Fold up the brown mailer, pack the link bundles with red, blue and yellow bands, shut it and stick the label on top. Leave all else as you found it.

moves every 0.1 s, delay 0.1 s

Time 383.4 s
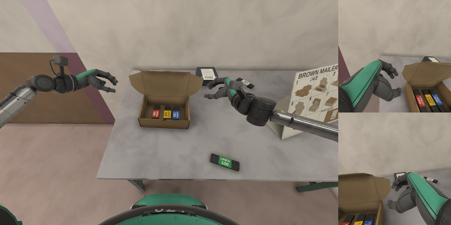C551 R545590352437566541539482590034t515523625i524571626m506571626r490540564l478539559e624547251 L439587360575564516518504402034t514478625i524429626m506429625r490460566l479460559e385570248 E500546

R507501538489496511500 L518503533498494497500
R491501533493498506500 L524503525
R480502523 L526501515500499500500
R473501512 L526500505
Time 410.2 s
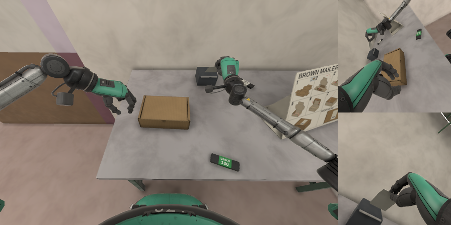C551 R556586390500553585500415553000t515542624i523552625m507553625r490543556l478542551e600577265 L457590326505600502406505466027t515474624i524432626m506432625r490460566l479461559e381558254 E500546

R446491480e482510509 L495516526506501483500m500490500
R448494477e482510508 L496516526505501484500
R451495474500502500500e480512506 L498516526505502484500
R453498470 L499516526506502484500
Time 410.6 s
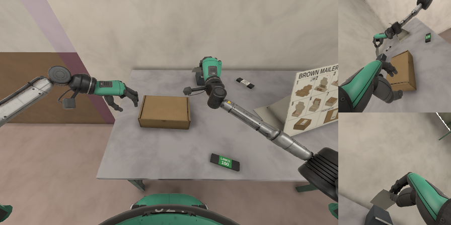C551 R537583382503553585501415553000t515542624i523552625m507553625r490543556l478542551e595580267 L457596336526596508409527469049t515485624i524421626m506421625r490460566l479461559e383563254 E500546

R454500467500502499500 L498516526506501484500
R457504464500502499500 L497517526506501484500
R459506462 L498515525505501485500
R463510459500502500500e479515492 L499510516503501490500
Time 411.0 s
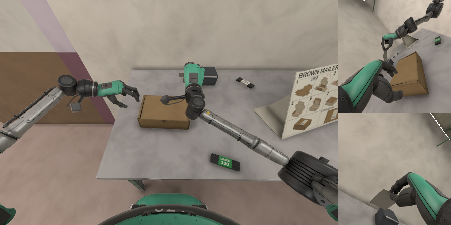C551 R518583369506553585502415553000t515542624i523552625m507553625r490543556l478542551e586587267 L456601347547587514417550474051t515486624i524420626m506421625r490460566l479461559e391573257 E500546

R466512457e480514491
R470514455500502499500e482514487 L500500500501500500500
R474515456500502499500e483514485
R484509472
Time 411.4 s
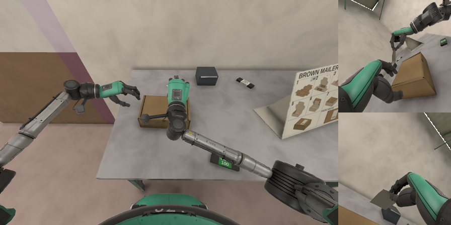C551 R504588352508553584503415553000t515542624i523552625m507553625r490543556l478542551e578593263 L456604351555582516422558476051t515486624i524420626m506421625r490460566l479461559e396577259 E500546

R494504489
hold
hold
L500499500
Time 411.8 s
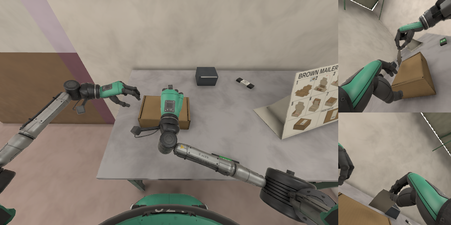C551 R500591344509553584503415553000t515542624i523552625m507553625r490543556l478542551e575596260 L456604351555582517422558476051t515486624i524420626m506421625r490460566l479461559e395577259 E500546

hold
hold
R500499501 L500499500
hold
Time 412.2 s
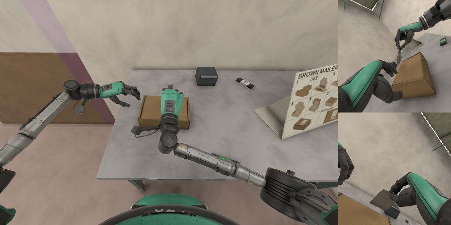C551 R500590345509553584503415553000t515542624i523552625m507553625r490543556l478542551e575596260 L456604351555582517422558476051t515486624i524420626m506421625r490460566l479461559e395577259 E500546

hold
hold
R500507498 L504509499
R500515497t500514494i499494497 L508518499e504505500
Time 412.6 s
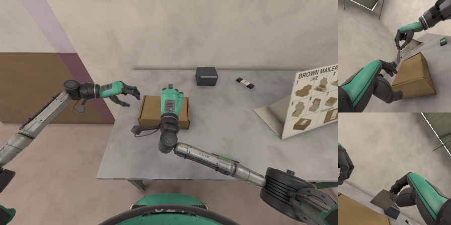C551 R500590345509553584503415553000t515542624i523552625m507553625r490543556l478542551e575596260 L456604351555582517422558476051t515486624i524420626m506421625r490460566l479461559e396577259 E500546

R500520496 L511523498
R500519496 L509521499
R500516495 L507518499
R499515493 L504515499
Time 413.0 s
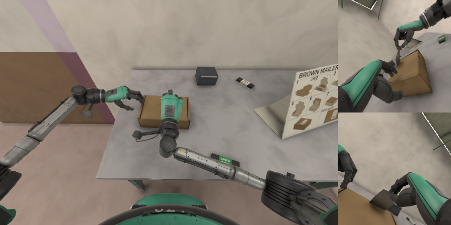C551 R500598343509553584503415553000t515542623i524552625m507553625r490543556l478542551e575597257 L460613351555582517422558476051t515486624i524420626m506421625r490460566l479461559e399580259 E500546

R499513492 L501512499
R499512493 L500510500
R500511494 L500506500
R500510495 L500504500
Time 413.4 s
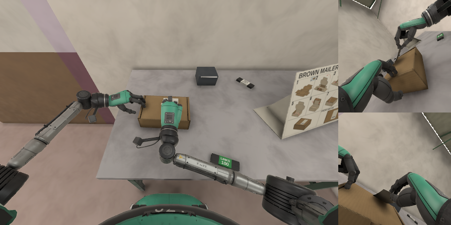C551 R500603340509553585503415553000t515542623i524552625m507553625r490543556l478542551e575598255 L461617351556581517422558477051t515486624i524420626m507420625r490460566l479461559e400582259 E500546

R500510497
R500509499 Li500501499
R500508500 Lm500502501
R500506501
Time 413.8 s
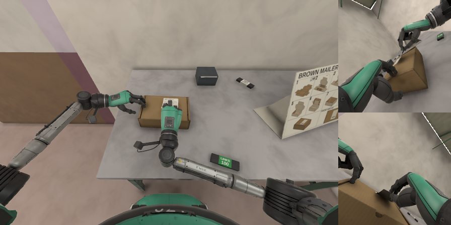C551 R500607339509553585503415553000t515542623i524552625m507553625r490543556l478542551e575598254 L461617351556581517422558477051t515486624i524420625m507419625r490460566l479461559e400582259 E500546

R500504502 Lm499503501
R500503503
hold
hold
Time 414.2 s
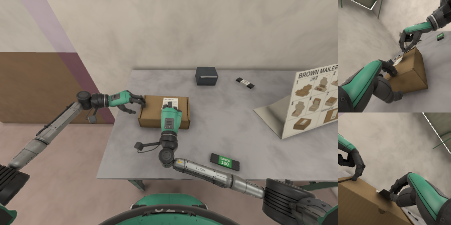C551 R500609340509553585503415553000t515542623i524552625m507553625r490543556l478542551e574598255 L461617351556581517422559477051t515486624i524421625m506420625r490460566l479461559e400582259 E500546

Lm499503500
hold
hold
Lm500504500
R500501501
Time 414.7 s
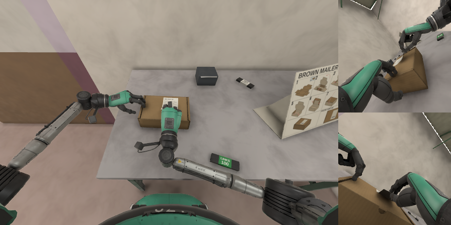C551 R500609340509553585503415553000t515542623i524552625m507553625r490543556l478542551e574598255 L461617351556581517422559477051t515486624i524421625m506420625r490460566l479461559e400582259 E500546

hold
R500501501
Re501498503
hold
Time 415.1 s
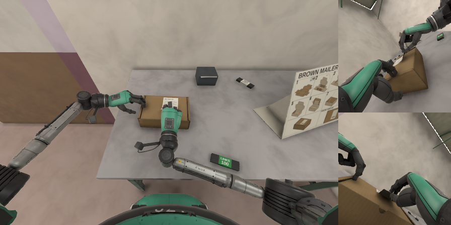C551 R500609340509553584503415553000t515542623i524552625m507553625r490543556l478542551e574598255 L461617351556581517422559477051t515486624i524421625m506420625r490460566l479461559e400582259 E500546

hold
Rt500507498i499497499m499496498
Rt499500500i500499500m500499500
Rt500499500i500501500m500501500 Lm499505500
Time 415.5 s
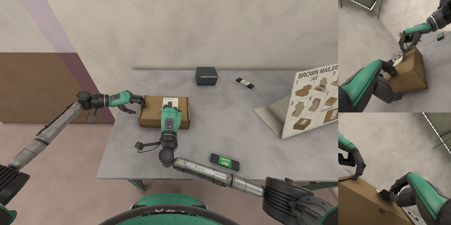C551 R500609340509553584503415553000t515542624i524553625m507553625r490543556l478542551e574598255 L461617351556581517422559477051t515486624i524421625m506420625r490460566l479461559e400582260 E500546

Rt500499500i500502500m500502500
Rt500498500i500503500m500503500
Rt500497500i500503500m500503500
Rt500489500i500509500m500509500r500498504l500499503
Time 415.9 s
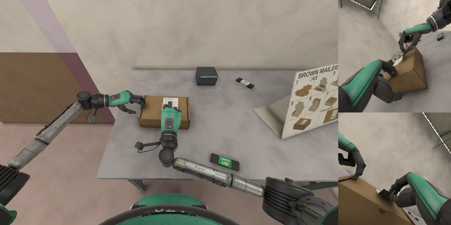C551 R500609340509553584503415553001t515540624i524555625m507556625r490543556l478542551e574598255 L461617351556581517422559477051t515486624i524421625m506420625r490460566l479461559e400582260 E500546

Rt500484500i500511500m500511500r500499503
Rt500484500i500509500r500498507l501498506 Lm500505501
Rt500488499m499504500r500500504l501499503
R500500501r500500504
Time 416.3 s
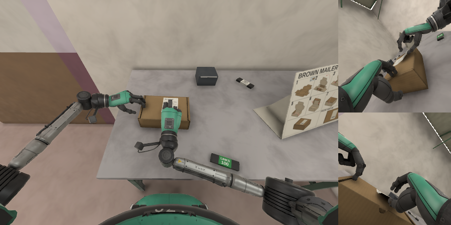C551 R500609340509553585503415553028t515523624i524566625m507567625r490541562l478540556e574598255 L461617351556581517422559477050t515486624i524421625m506420626r490460566l479461559e400582260 E500546

Rt499497500r500500502l500500502
Rr500500502 Lm499505500
Rt499501501r500500502
R500499500t500503501l501500502 Lm499505499
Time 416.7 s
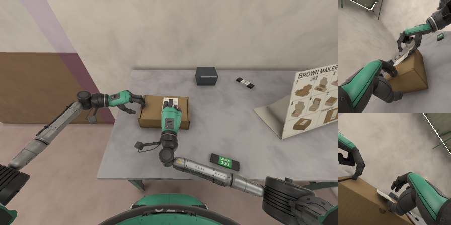C551 R500609340509553585503415553033t515519624i524567625m506567625r490541564l478540558e574598255 L461617351556581518422559477050t515486624i524421625m507421626r490460566l479461559e400582259 E500546

Rt500504500r500499501
Rt500504500
Rt500504500
R500500502
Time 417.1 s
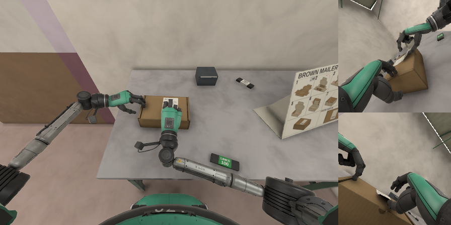C551 R500609340509553584503415553029t515523624i524567625m506567625r490540566l479539559e574598255 L461617351556581517422559477050t515486624i524421625m506421625r490460566l479461559e400582260 E500546

Rt499502500
R500499502
Lm500504499
hold
